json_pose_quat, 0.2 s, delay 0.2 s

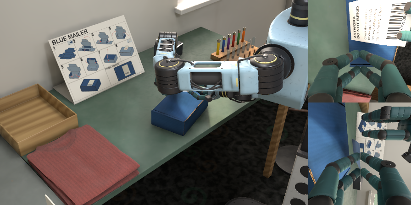R 409 -22 945, 97 -1 -25, 25 0 97, 0, tips 19 -5 130, 19 7 131, -19 8 131, -19 -4 131. L 485 51 948, 0 0 -100, -100 0 0, 0, tips 18 6 130, 19 -7 130, -19 -5 130, -19 9 130. Base. Camera -128 1197 1807, 41 -70 -58, -86 -51 0
{"right": {"position": [0.409, -0.022, 0.945], "rotation": [0.434, 0.561, 0.558, 0.430], "gripper": 0.000, "thumb": [0.019, -0.005, 0.130], "index": [0.019, 0.007, 0.131], "middle": [-0.019, 0.008, 0.131], "ring": [-0.019, -0.004, 0.131]}, "left": {"position": [0.485, 0.051, 0.948], "rotation": [0.002, 0.705, -0.709, 0.000], "gripper": 0.000, "thumb": [0.018, 0.006, 0.130], "index": [0.019, -0.007, 0.130], "middle": [-0.019, -0.005, 0.130], "ring": [-0.019, 0.009, 0.130]}, "base": [0.000, 0.000, 0.000]}

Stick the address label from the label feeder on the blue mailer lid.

{"right": {"position": [0.398, -0.024, 0.911], "rotation": [0.367, 0.607, 0.604, 0.363], "thumb": [0.019, 0.003, 0.127], "index": [0.019, -0.006, 0.125], "middle": [-0.019, -0.005, 0.125], "ring": [-0.019, 0.008, 0.125]}, "left": {"position": [0.483, -0.024, 0.933], "rotation": [0.002, 0.705, -0.709, 0.004], "thumb": [0.018, 0.005, 0.129], "index": [0.019, -0.003, 0.129], "middle": [-0.019, -0.004, 0.129], "ring": [-0.019, 0.008, 0.130]}}
